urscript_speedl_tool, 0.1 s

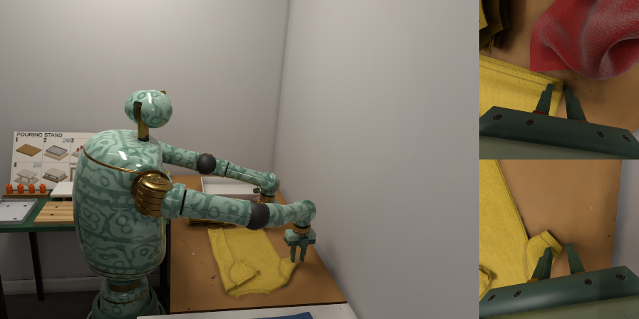R 283 851 1261, 1 100 1, 97 -1 23, 28. L 156 854 1511, -10 99 -5, 95 11 29, 25. Base. Camera 878, 2 34 94, 100 -7 0

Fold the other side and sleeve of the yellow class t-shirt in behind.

speedl(in_tool([-0.006, 0.002, 0.026, 0.00, 0.00, 0.00]), a=5) # right
rq_move(191) # right
speedl(in_tool([-0.001, 0.003, 0.014, 0.00, 0.00, 0.00]), a=5) # left
rq_move(197) # left
set_base([0.000, 0.000, 0.00])
